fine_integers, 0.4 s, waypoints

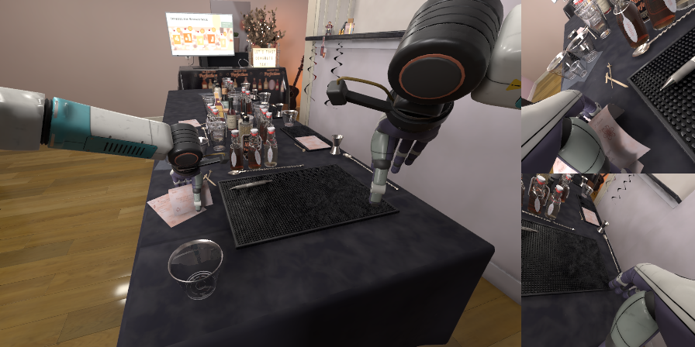R 573 14 204, 0 0 -100, 100 0 0, 93, tips 15 -10 122, 21 103 119, 4 105 123, -13 105 119, -28 101 98. L 602 450 16, -5 -2 -100, -69 -72 5, 72, tips 15 -3 124, 21 -88 123, 4 -93 123, -13 -91 119, -28 -90 104. Camera 183 40 400, 79 39 -48, 44 -90 0
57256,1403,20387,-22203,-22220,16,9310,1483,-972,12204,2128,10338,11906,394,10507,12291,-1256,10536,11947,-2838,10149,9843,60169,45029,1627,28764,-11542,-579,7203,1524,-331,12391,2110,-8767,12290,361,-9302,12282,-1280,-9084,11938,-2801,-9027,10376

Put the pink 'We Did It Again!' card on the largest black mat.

57202,1428,20391,-22204,-22223,14,9310,1481,-970,12204,2128,10337,11907,393,10506,12291,-1256,10535,11947,-2838,10148,9843,59901,44946,1567,28871,-11582,-627,5868,1528,-1149,12292,2111,-8020,12329,363,-8573,12284,-1268,-8386,11937,-2811,-8442,10548
